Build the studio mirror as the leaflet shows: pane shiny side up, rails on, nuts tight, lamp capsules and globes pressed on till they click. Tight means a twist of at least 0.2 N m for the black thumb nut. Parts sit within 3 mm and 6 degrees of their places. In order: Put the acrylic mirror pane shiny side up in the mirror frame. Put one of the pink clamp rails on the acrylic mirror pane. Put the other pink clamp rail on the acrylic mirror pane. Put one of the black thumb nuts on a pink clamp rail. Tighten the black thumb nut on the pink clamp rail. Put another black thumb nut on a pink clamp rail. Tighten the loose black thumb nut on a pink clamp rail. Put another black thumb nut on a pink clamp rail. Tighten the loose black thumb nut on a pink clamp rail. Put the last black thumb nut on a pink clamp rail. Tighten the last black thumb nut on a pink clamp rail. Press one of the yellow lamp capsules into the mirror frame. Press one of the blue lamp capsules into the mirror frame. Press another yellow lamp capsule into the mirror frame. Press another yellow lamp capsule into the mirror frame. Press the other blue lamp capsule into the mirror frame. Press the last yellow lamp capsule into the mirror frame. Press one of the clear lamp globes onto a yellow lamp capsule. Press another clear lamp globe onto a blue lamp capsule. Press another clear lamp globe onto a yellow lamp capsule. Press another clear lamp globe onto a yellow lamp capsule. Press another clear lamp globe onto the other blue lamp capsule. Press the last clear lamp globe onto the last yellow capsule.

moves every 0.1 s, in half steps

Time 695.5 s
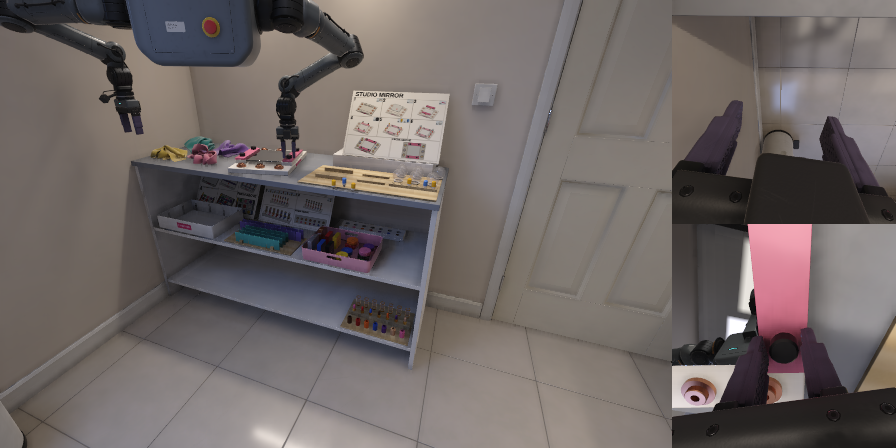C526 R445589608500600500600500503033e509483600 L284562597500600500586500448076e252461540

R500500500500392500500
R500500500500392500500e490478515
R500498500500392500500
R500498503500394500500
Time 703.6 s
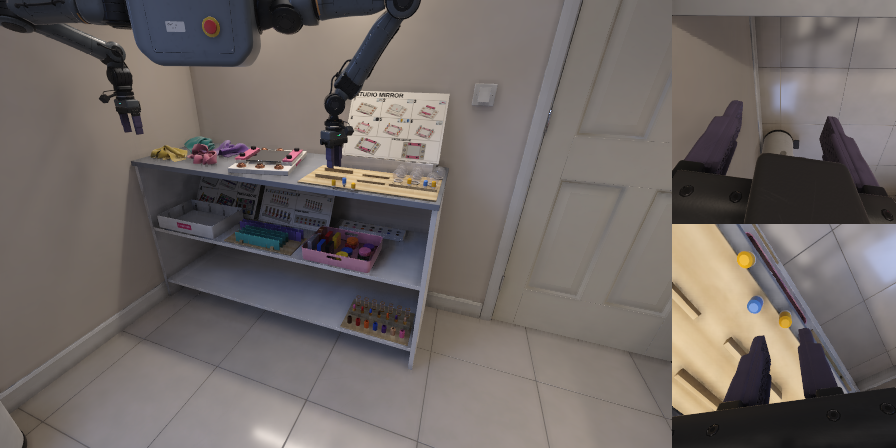C526 R496581542500600500431500428029e544452523 L284562597500600500586500448076e252461540

hold
hold
hold
R500522500
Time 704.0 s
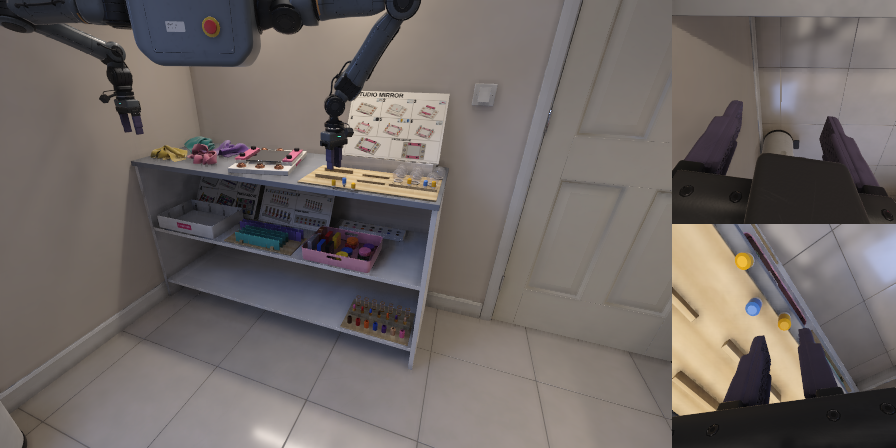C526 R496582542500600500431500428029e544452523 L285562597500600500586500448076e252461540

R500546500
R499562502
R499568502
R497556500
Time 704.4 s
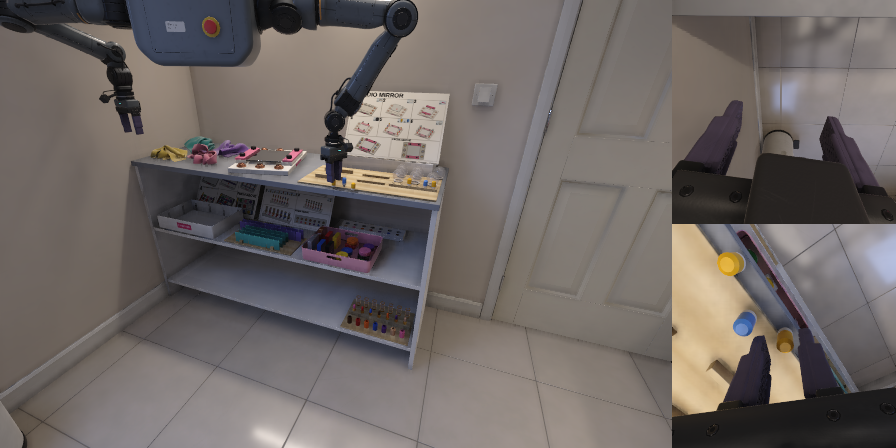C526 R496595542500600500431500428029e545463535 L284562597500600500586500448076e252461540

R498534499
R500514500
R502504501
hold
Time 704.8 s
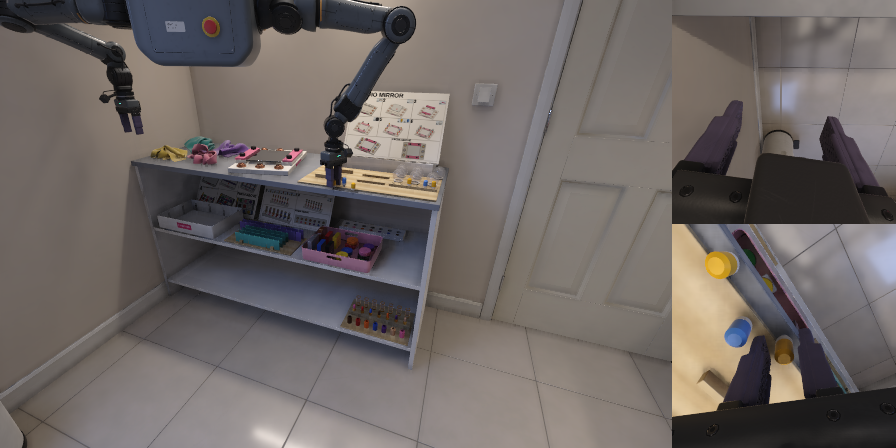C526 R496599542500600500431500428029e544467539 L284562597500600500586500448076e252461540

R500500500
R500500500500500500471
hold
hold
hold
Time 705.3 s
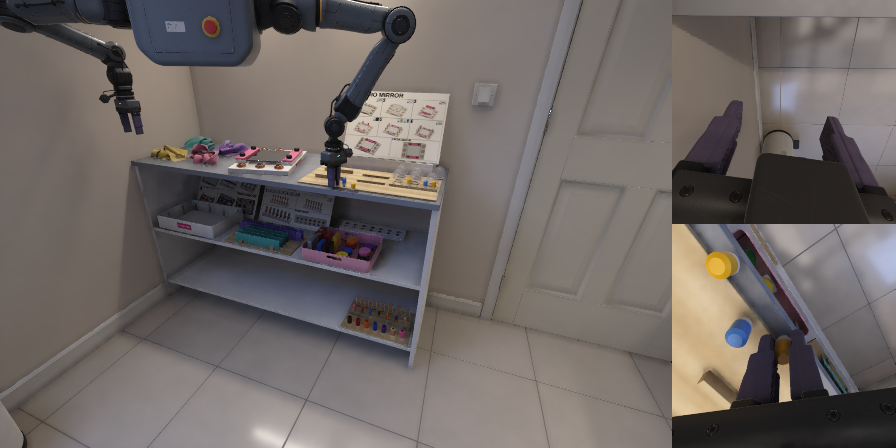C526 R496599542500600500431500428015e544467539 L284562597500600500586500448076e252461540

hold
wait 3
R500480500
R500458500
R501436498e502442455 Le500500500
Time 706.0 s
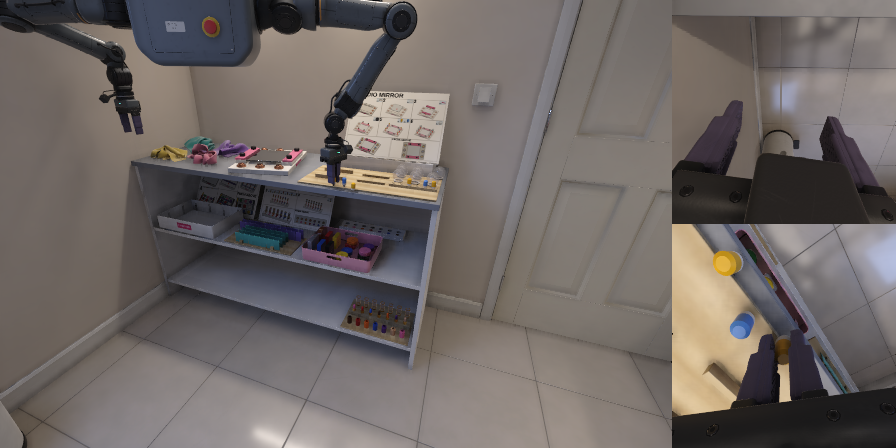C526 R496595542500600500431500428015e545463535 L284562597500600500586500448076e252461540

R498422503
R490422515500496500500
R477436533500494500500
R464460551500490500500
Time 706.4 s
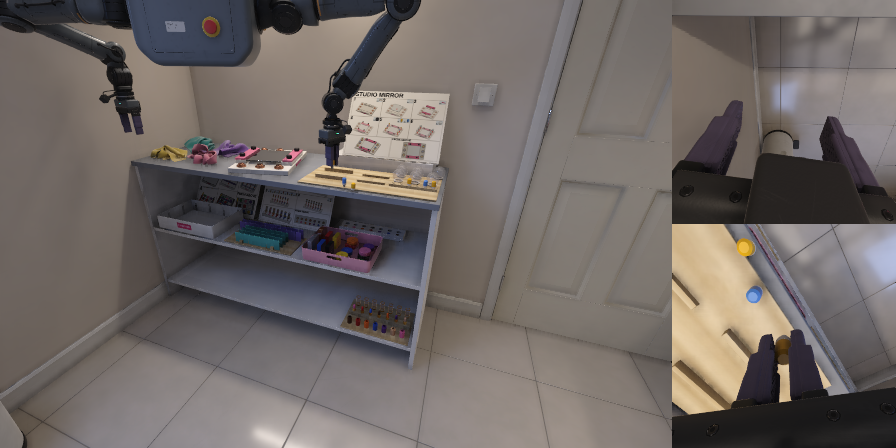C526 R494578546500600500432500426015e544452526 L285562597500600500586500448076e252461540

R453482567500486500500
R445496579500484500500
R439500587500484500500
R438500588500484500500
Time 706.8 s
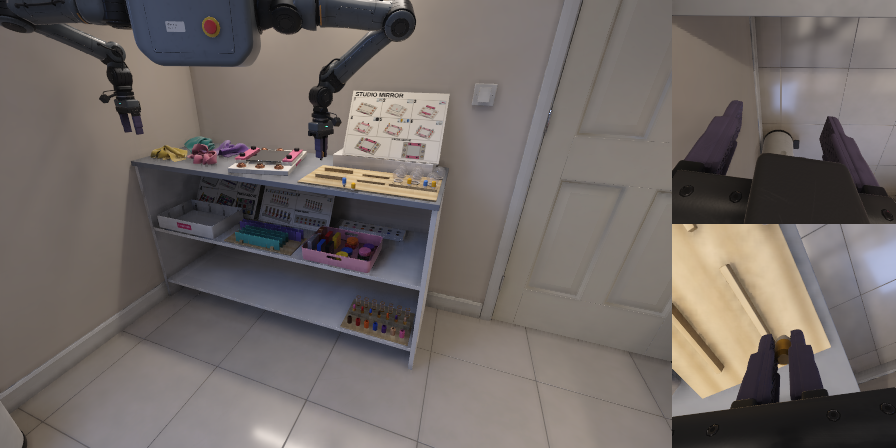C526 R484575559500600500440500420015e544466542 L284562597500600500586500448076e252461540

R438500588498482499500
R438500588498482499500e461558622
R440500590500484500500
R441500588500484500500
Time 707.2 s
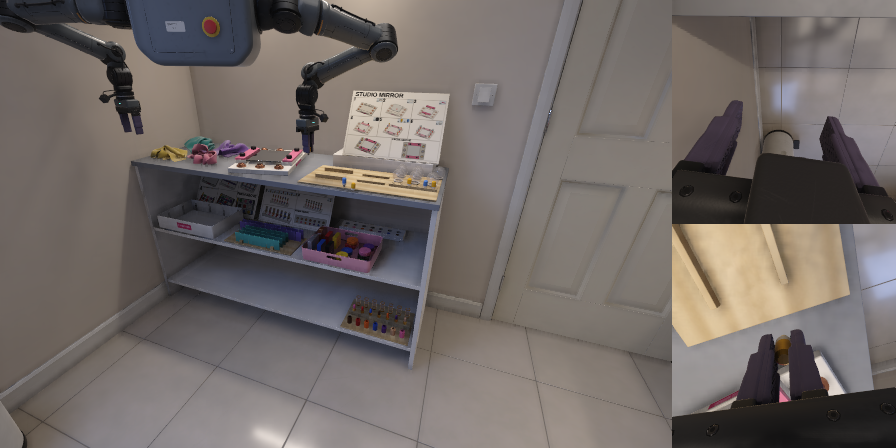C526 R468575581500600500452500412015e535479567 L284562598500600500586500448076e252461540

R437502586500482500500
R436500587501482498500e438514596
R438500588501482498500e433488599
R441500588500484500500e432478589
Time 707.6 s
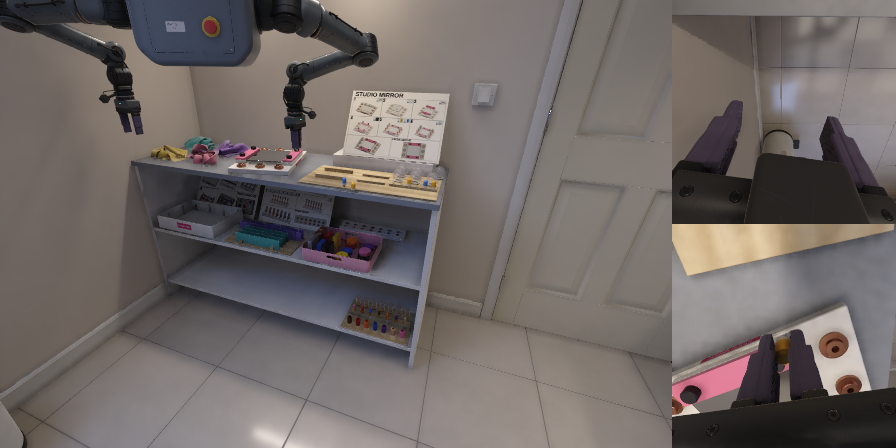C526 R456576598500600500463500407015e521482589 L284562597500600500586500448076e252461540

R441500588500484500500e431488574
R437500586500482500500e431486567
R437498586502482501500e427480561
R438498588502482501500e426486553
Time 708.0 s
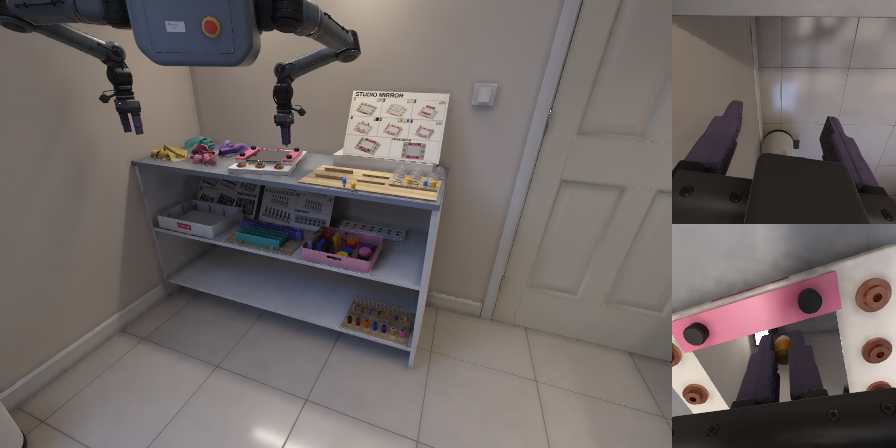C526 R442576617500600500476500403015e505478604 L284562597500600500586500448076e252461540

R439500587500484500500e423494546
R439500587500484500500e422496541
R439500587502482501500e418494537
R438500588502482501500e414496532
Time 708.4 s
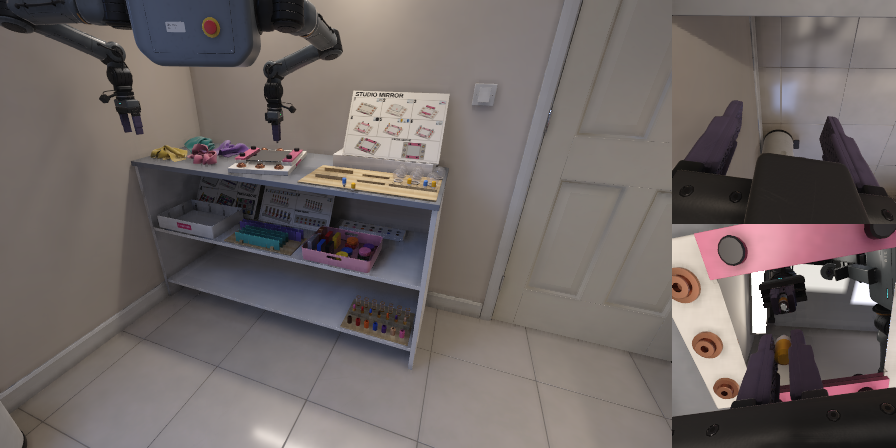C526 R426576639500600500490500400015e488476613 L285562597500600500586500448076e252461540

R439500587500484500500
R442498582500484500500
R447498575503486500500
R455500564503488500500
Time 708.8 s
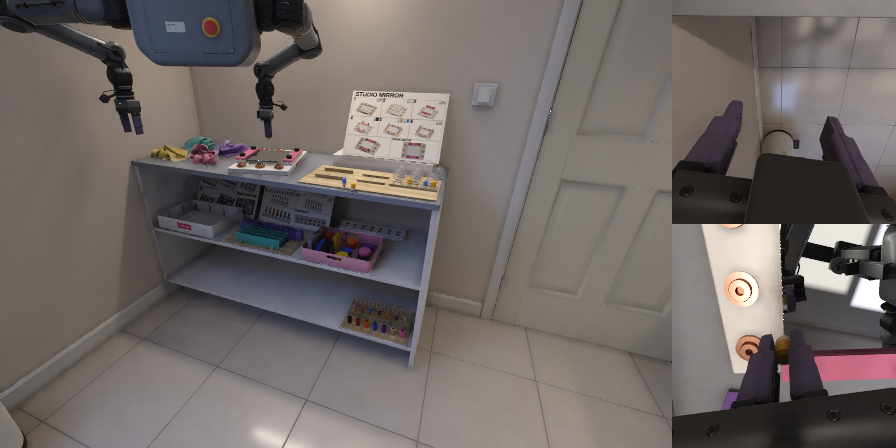C526 R413575657500600499502499400015e467476618 L284562597500600500586500448076e252461540

R463504552502490501500
R469512547500492500500
R474518540501492498500
R479520527
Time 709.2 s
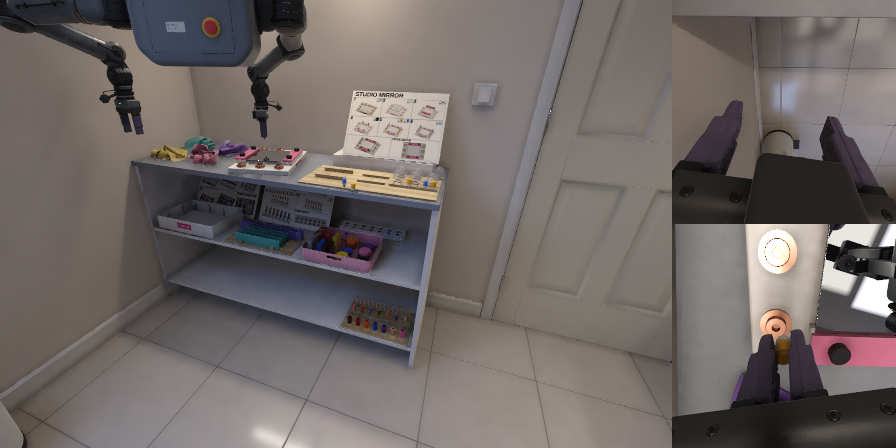C526 R406578667500600499510499400015e449478617 L284562597500600500586500448076e252461540

R491520513502498501500
R498512506
R500504503
hold
